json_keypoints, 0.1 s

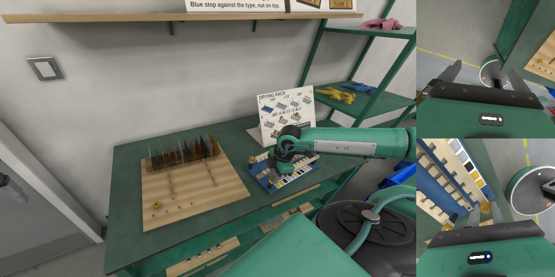R 343 -501 85, 0 0 -100, -90 44 0, 26. L 553 287 264, 0 0 -100, 0 -100 0, 110. Base. Head -32 38. Camera 127 -47 625, 67 -41 -62, -53 -85 0
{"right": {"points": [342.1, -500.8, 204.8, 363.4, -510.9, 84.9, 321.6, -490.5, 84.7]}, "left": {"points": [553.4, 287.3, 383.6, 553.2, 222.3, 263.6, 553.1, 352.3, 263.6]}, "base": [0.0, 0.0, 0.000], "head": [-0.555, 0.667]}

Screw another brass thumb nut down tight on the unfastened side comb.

{"right": {"points": [341.6, -500.6, 205.0, 366.2, -519.3, 85.0, 317.5, -481.7, 84.9]}, "left": {"points": [552.9, 287.6, 383.7, 552.9, 222.5, 263.7, 552.8, 352.5, 263.6]}}
